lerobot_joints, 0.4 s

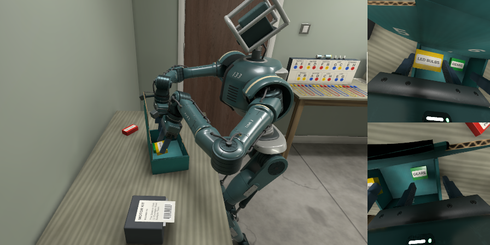R joints 80 12 -78 93 73 -97 67, 455 18 119, 13 3 -99, 20 -98 0, 68. L joints 72 49 -72 125 61 -96 78, 442 186 121, 37 5 -93, 15 -99 0, 69. Torso joints 350. Base. Camera 431 915 635, -9 -87 -49, -100 9 2
{"right_j1.pos": 79.8, "right_j2.pos": 12.1, "right_j3.pos": -77.9, "right_j4.pos": 93.4, "right_j5.pos": 73.2, "right_j6.pos": -97.3, "right_j7.pos": 66.8, "right_grip.pos": 62, "left_j1.pos": 72.3, "left_j2.pos": 49.4, "left_j3.pos": -72.3, "left_j4.pos": 124.7, "left_j5.pos": 60.8, "left_j6.pos": -95.8, "left_j7.pos": 78.3, "left_grip.pos": 62, "t1.pos": 349.6, "forward.pos": 0.0, "left.pos": 0.0, "turn_left.pos": 0.0}

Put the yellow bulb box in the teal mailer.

{"right_j1.pos": 78.3, "right_j2.pos": 32.1, "right_j3.pos": -75.8, "right_j4.pos": 106.3, "right_j5.pos": 77.1, "right_j6.pos": -94.9, "right_j7.pos": 48.2, "right_grip.pos": 62, "left_j1.pos": 65.3, "left_j2.pos": 42.5, "left_j3.pos": -78.2, "left_j4.pos": 117.5, "left_j5.pos": 49.5, "left_j6.pos": -89.6, "left_j7.pos": 80.3, "left_grip.pos": 60, "t1.pos": 349.8, "forward.pos": 0.1, "left.pos": -0.1, "turn_left.pos": 0.0}
